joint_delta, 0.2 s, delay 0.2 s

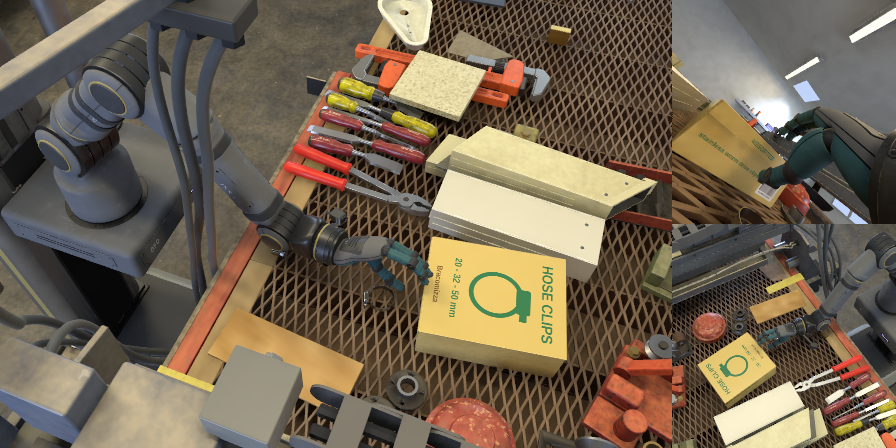R joints 10 34 7 112 4 -62 -7, 649 -37 70, 84 -11 -53, 53 -7 85, 56, tips 13 5 105, 18 73 106, 3 74 105. Torso joints 502. Camera 713 -517 846, -21 56 -80, 94 35 0

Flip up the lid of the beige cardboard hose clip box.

R498511500485500501498501t500500500i500500500m500500500
